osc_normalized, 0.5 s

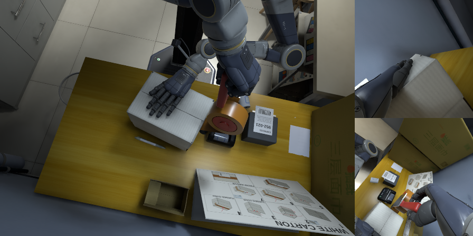R 516 134 1183, 7 -15 -99, 23 96 -13, 19, tips 17 31 124, 23 64 126, 6 64 125, -10 43 55, -22 42 51. L 476 -19 890, 41 -22 -89, -79 41 -46, 28, tips 51 -105 74, 27 -143 97, 4 -153 102, -18 -145 98, -40 -123 85. Base. Camera 769 33 1645, -30 1 -95, -20 98 7

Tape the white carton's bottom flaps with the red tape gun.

[0.032, -0.298, 0.054, 0.346, 0.018, -0.007, 0.94, -0.007, 0.000, 0.003, 0.000, 0.000, 0.000, 0.000, 0.000, 0.000, 0.000, 0.000, 0.000, 0.000, 0.000, 0.000, -0.001, 0.000, 0.001, 0.000, 0.000, 0.000, 0.47, 0.000, 0.000, 0.000, 0.000, 0.000, 0.000, 0.000, 0.000, 0.000, 0.000, -0.009, -0.010, 0.000, 0.000, 0.000, 0.000, 0.000, 0.000]
